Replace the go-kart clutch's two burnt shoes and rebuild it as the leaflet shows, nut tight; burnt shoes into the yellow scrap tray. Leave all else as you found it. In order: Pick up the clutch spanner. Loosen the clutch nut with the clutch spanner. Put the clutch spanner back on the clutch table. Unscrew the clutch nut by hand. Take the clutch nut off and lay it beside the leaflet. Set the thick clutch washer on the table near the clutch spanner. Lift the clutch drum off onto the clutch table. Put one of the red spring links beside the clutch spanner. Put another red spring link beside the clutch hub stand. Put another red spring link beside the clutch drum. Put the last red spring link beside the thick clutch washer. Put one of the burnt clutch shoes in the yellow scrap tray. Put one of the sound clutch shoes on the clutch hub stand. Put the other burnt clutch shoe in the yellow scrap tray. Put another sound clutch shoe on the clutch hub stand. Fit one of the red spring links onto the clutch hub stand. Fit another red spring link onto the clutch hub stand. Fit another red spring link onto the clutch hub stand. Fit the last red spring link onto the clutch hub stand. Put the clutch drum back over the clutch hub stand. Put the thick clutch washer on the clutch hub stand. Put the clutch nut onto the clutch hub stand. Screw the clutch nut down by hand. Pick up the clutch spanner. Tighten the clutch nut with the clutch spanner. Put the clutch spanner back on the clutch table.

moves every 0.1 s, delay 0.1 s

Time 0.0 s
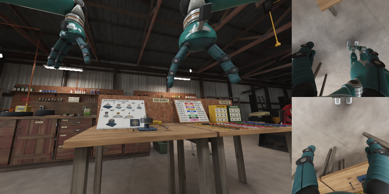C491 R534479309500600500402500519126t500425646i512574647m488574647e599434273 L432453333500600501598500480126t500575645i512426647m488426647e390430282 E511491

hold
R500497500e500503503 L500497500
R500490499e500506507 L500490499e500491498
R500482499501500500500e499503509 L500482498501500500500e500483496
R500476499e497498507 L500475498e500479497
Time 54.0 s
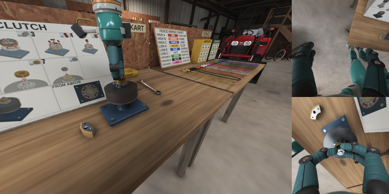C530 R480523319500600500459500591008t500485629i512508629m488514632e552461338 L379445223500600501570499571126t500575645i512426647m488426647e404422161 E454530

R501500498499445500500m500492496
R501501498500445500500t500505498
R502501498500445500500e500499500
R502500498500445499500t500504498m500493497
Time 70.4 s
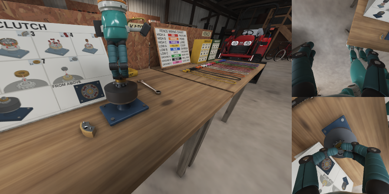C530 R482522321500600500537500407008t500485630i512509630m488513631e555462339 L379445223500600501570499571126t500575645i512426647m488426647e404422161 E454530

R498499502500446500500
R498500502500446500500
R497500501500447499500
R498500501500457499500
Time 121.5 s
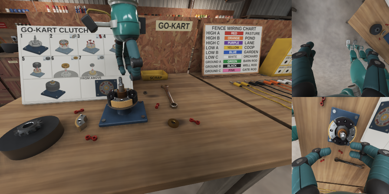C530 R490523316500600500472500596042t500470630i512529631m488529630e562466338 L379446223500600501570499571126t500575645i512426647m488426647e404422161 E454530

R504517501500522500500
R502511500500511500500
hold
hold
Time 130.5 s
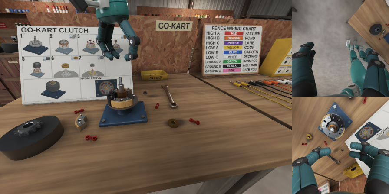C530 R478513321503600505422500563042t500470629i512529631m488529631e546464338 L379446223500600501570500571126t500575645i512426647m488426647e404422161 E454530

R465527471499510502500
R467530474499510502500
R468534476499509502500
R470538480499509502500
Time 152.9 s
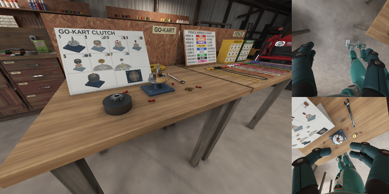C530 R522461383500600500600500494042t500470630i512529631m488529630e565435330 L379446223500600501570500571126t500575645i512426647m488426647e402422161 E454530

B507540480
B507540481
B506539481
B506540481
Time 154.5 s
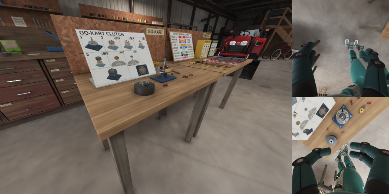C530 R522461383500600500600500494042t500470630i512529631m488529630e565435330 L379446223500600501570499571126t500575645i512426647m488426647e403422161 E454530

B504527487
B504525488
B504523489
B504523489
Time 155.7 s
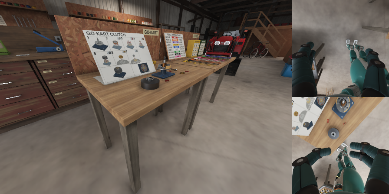C530 R522461383500600500600500494042t500470630i512529631m488529630e565435331 L379446223500600501570499571126t500575645i512426647m488426647e404422161 E454530

B501507497
B501505497
hold
hold
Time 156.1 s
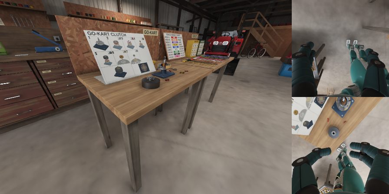C530 R522461383500600500600500494042t500470630i512529631m488529630e566435332 L379446223500600501570499571126t500575645i512426647m488426647e405422161 E454530

B501501500
B503503498
B504504497
B505506496
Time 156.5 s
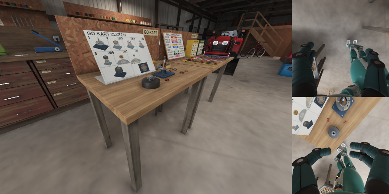C530 R522461383500600500600500494042t500470630i512529631m488529630e565435332 L379446223500600501570500571126t500575645i512426647m488426647e404422161 E454530

B507507495
B509508493
B510510492
B511511491
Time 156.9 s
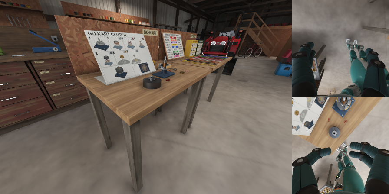C530 R522461383500600500600500494042t500470630i512529631m488529630e565435331 L379446223500600501570500571126t500575645i512426647m488426647e403422161 E454530

B513512491
B514514490
B516515488
B517516487
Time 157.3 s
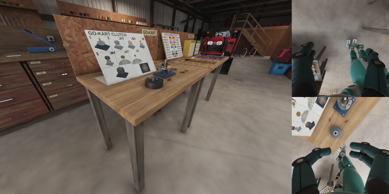C530 R522461383500600500600500494042t500470630i512529631m488529630e565435331 L379446223500600501570500571126t500575645i512426647m488426647e403422162 E454530

B518518486
B520519485
B521520484
B522521484
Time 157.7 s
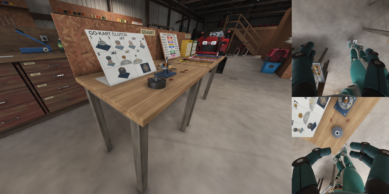C530 R522461383500600500600500494042t500470630i512529631m488529630e565435331 L379446223500600501570500571126t500575645i512426647m488426647e402422162 E454530

B523523483
B525524482
B526525481
B527525480
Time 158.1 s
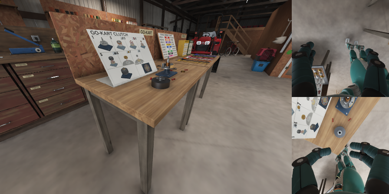C530 R522461383500600500600500494042t500470630i512529631m488529630e564435331 L379446223500600501570500571126t500575645i512426647m488426647e402422162 E454530

B528527479
B529528478
B530529478
B532530476
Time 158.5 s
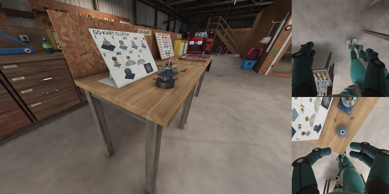C530 R522461383500600500600500494042t500470630i512529631m488529630e564435331 L379446223500600501570500571126t500575645i512426647m488426647e402422162 E454530

B533531476
B534532475
B534532475
B535533474
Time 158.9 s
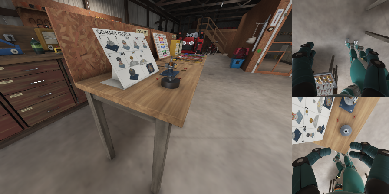C530 R522461383500600500600500494042t500470630i512529631m488529630e564435331 L379446223500600501570500571126t500575645i512426647m488426647e401422162 E454530

B536534473
B537535473
B537535472
B538535472
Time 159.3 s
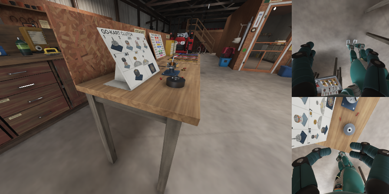C530 R522461383500600500600500494042t500470630i512529631m488529630e564435331 L379446223500600501570500571126t500575645i512426647m488426647e401422163 E454530

B539536471
B539537471
B539538471
B541538470
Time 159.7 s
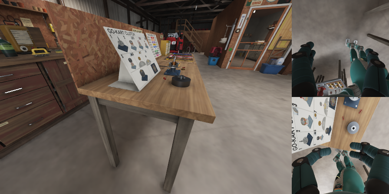C530 R522461383500600500600500494042t500470630i512529631m488529630e564435331 L379446223500600501570500571126t500575645i512426647m488426647e401422162 E454530

B541538470
B541538470
B541539469
B542539469
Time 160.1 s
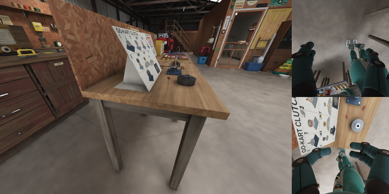C530 R522461383500600500600500494042t500470630i512529631m488529630e564435331 L379446223500600501570500571126t500575645i512426647m488426647e401422163 E454530

B542539469
B542539469
B542540469
B542540469
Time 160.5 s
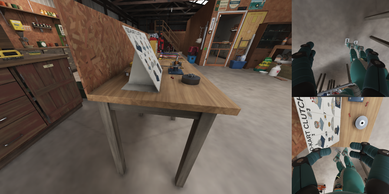C530 R522461383500600500600500494042t500470630i512529631m488529630e564435331 L379446223500600501570500571126t500575645i512426647m488426647e401422163 E454530

B542540469
B542539469
B542539469
B542539469
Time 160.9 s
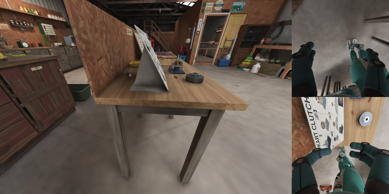C530 R522461383500600500600500494042t500470630i512529631m488529630e564435331 L379446223500600501570499571126t500575645i512426647m488426647e401422163 E454530

B542539469
B542539470
B541539470
B540538470
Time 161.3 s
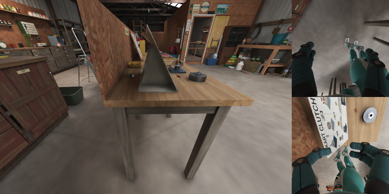C530 R522461383500600500600500494042t500470630i512529631m488529630e564435331 L379446223500600501570499571126t500575645i512426647m488426647e401422163 E454530

B541538469
B540538470
B540537471
B539537471
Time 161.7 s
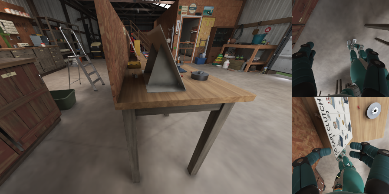C530 R522461383500600500600500494042t500470630i512529631m488529630e564435331 L379446223500600501570500571126t500575645i512426647m488426647e401422163 E454530

B538536472
B538536472
B537535473
B536534473
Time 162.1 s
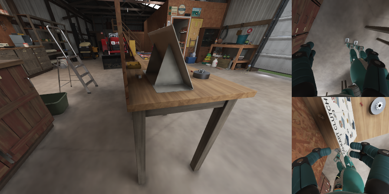C530 R522461383500600500600500494042t500470630i512529631m488529630e564435331 L379446223500600501570500571126t500575645i512426647m488426647e401422162 E454530

B535533474
B534532475
B533532475
B533531476
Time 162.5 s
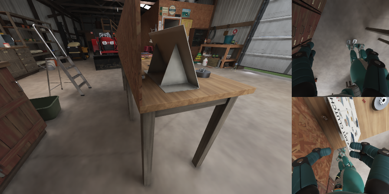C530 R522461383500600500600500494042t500470630i512529631m488529630e564435331 L379446223500600501570500571126t500575645i512426647m488426647e401422162 E454530

B532530477
B531529477
B530528478
B528527479
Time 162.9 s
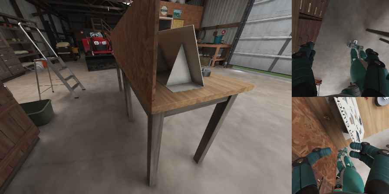C530 R522461383500600500600500494042t500470630i512529631m488529630e564435331 L379446223500600501570499571126t500575645i512426647m488426647e402422162 E454530

B527526480
B526525480
B525524481
B523523482
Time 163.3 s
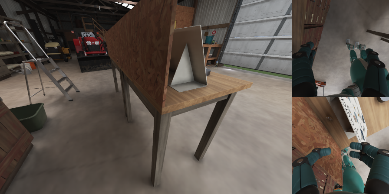C530 R522461383500600500600500494042t500470630i512529631m488529630e565435331 L379446223500600501570499571126t500575645i512426647m488426647e402422162 E454530

B522522484
B521520485
B520519485
B519518486
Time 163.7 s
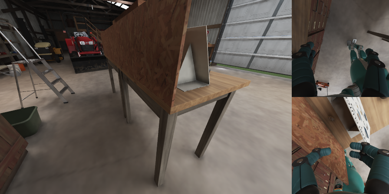C530 R522461383500600500600500494042t500470630i512529631m488529630e565435331 L379446223500600501570499571126t500575645i512426647m488426647e403422162 E454530

B518517487
B516515488
B514514489
B513513490
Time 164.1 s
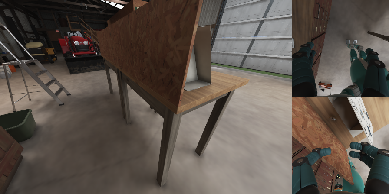C530 R522461383500600500600500494042t500470630i512529631m488529630e565435331 L379446223500600501570499571126t500575645i512426647m488426647e403422162 E454530

B512511491
B510510492
B508508494
B507507495
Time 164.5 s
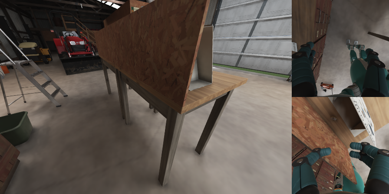C530 R522461383500600500600500494042t500470630i512529631m488529630e565435331 L379446223500600501570499571126t500575645i512426647m488426647e404422161 E454530

B506506496
B505505496
hold
B501501499
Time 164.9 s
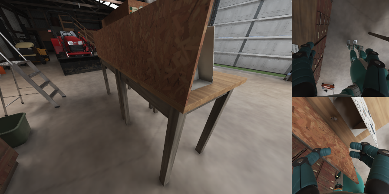C530 R522461383500600500600500494042t500470630i512529631m488529630e566435332 L379446223500600501570499571126t500575645i512426647m488426647e405422161 E454530

hold
hold
hold
hold
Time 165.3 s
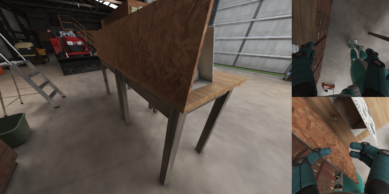C530 R522461383500600500600500494042t500470630i512529631m488529630e565435332 L379446223500600501570499571126t500575645i512426647m488426647e404422161 E454530

B503497500
B511491500
B520484500
B522482500
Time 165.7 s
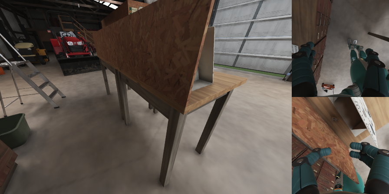C529 R522460383500600501600500494042t500470630i512529631m488529630e565435335 L379446223500600502570499571126t500575645i512426647m488426647e404422164 E454530

B517486500
hold
hold
hold
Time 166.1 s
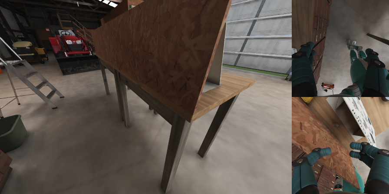C530 R522461383500600500600500494042t500470630i512529631m488529630e566435330 L379445223500600500570500571126t500575645i512426647m488426647e405422160 E454530

hold
hold
hold
hold
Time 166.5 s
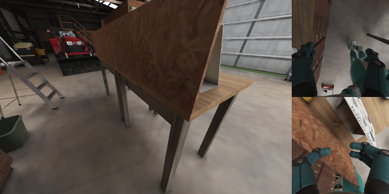C530 R522461383500600500600500494042t500470630i512529631m488529630e565435331 L379446223500600501570500571126t500575645i512426647m488426647e404422161 E454530

hold
hold
hold
R498510503 L500500501
